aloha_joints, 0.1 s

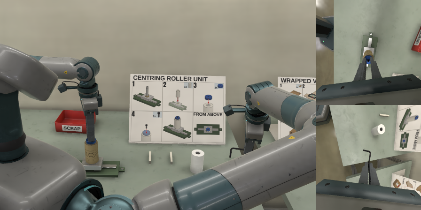R joints 122 48 -123 98 -81 59 -62, 706 -314 1000, 36 11 -93, 88 28 37, 4. L joints 101 45 -91 116 -80 93 -152, 533 211 969, 0 0 -100, 68 73 0, 16. Torso joints 632. Base. Camera -300 -517 1625, 79 43 -43, 49 -87 3
[1.760, 0.784, -1.585, 2.027, -1.403, 1.621, -2.646, 0.12, 2.128, 0.841, -2.153, 1.705, -1.410, 1.038, -1.088, 0.03, 0.632, 0.000, 0.000, 0.000]

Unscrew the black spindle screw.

[1.768, 0.783, -1.595, 2.025, -1.398, 1.616, -2.378, 0.00, 2.128, 0.841, -2.153, 1.706, -1.410, 1.038, -1.088, 0.00, 0.632, 0.000, 0.000, 0.000]
